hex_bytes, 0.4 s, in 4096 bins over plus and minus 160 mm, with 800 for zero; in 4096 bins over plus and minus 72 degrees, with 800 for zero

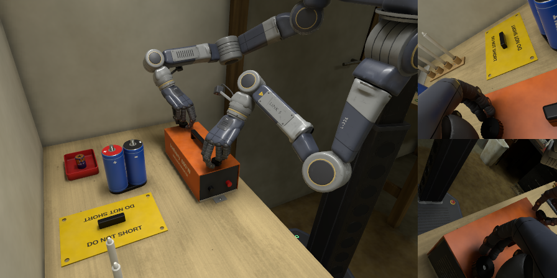R -81 482 917, 0 100 0, 82 0 -57, 35, tips 15 22 125, 24 71 126, 6 72 125, -10 40 66, -21 40 59. L 35 481 687, 0 100 0, 71 0 70, 35, tips 15 -22 124, 24 -72 125, 6 -72 125, -10 -40 66, -22 -39 59. Base. Camera 611, 1 51 86, 100 -3 0

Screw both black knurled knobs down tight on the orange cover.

7FD7FF7FE800800800A398008008008008008008008008008008008008008008007FA7FB80F800800800A16800800800800800800800800800800800800800800800800800800
